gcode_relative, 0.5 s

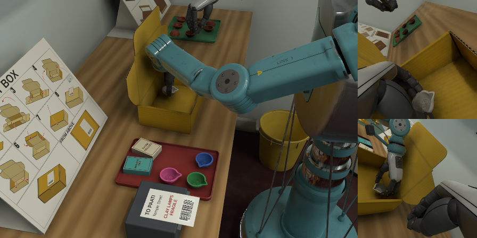R 489 -219 174, 14 10 -98, 79 58 17, 0, tips 15 41 124, 21 51 126, 4 50 125. L 544 -44 41, -1 0 -100, -20 98 0, 42, tips 15 -18 125, 22 -75 126, 4 -76 125. Base. Camera 311 893 700, 16 -76 -64, -98 -21 0

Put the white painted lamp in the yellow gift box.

T2 G91 G1 X-0.2 Y0.2 Z-6.9 A0.0 B0.0 C0.0 S28.0
T2 M100 (thumb) 1.0 1.8 0.5
T2 M100 (index) -0.1 -1.0 0.1
